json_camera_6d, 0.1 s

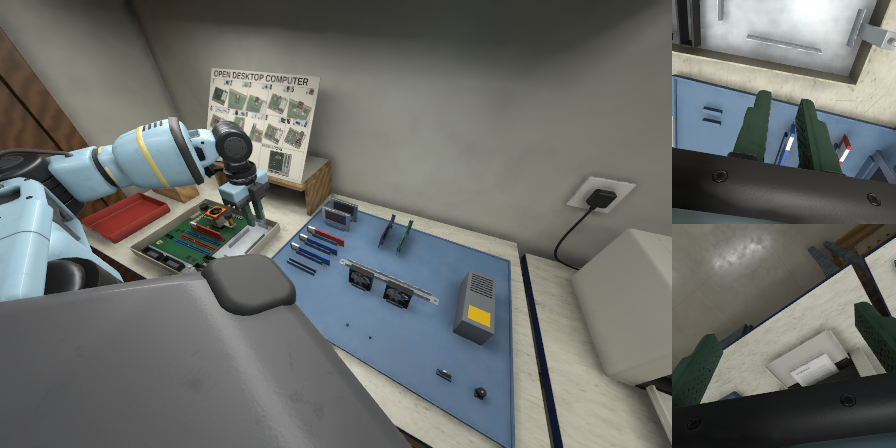R 402 233 -100, 0 75 66, -66 -50 56, 110. L -218 -15 604, -1 75 66, 46 -59 67, 22. Base. Head 49 41. Camera 509, 0 -75 -66
{"right": {"position": [0.402, 0.233, -0.100], "rotation": [-0.752, 0.437, -0.494, -0.659, -0.497, 0.565], "gripper": 0.110}, "left": {"position": [-0.218, -0.015, 0.604], "rotation": [-0.890, -0.307, 0.337, 0.455, -0.589, 0.668], "gripper": 0.022}, "base": [0.000, 0.000, 0.000], "head": [0.851, 0.721]}

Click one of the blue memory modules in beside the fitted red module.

{"right": {"position": [0.402, 0.233, -0.100], "rotation": [-0.752, 0.437, -0.494, -0.659, -0.497, 0.564], "gripper": 0.110}, "left": {"position": [-0.168, -0.005, 0.596], "rotation": [-0.882, -0.311, 0.353, 0.471, -0.586, 0.659], "gripper": 0.022}, "base": [0.000, 0.000, 0.000], "head": [0.850, 0.721]}
